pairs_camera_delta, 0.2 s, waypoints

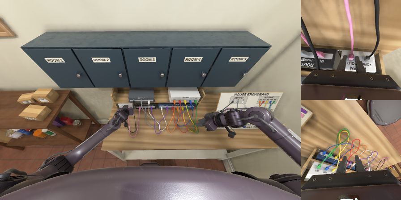R 308 143 631, -32 29 90, -71 55 -43, 25. L -185 72 851, 0 -16 99, -100 1 0, 26. Base. Head 0 52. Camera 769, 0 -61 -79

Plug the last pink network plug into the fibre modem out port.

R: position x=+0 y=+0 z=+0 | L: position x=+0 y=+1 z=+0 rotation rx=-0.1 ry=+0.0 rz=-0.1 grip=-1
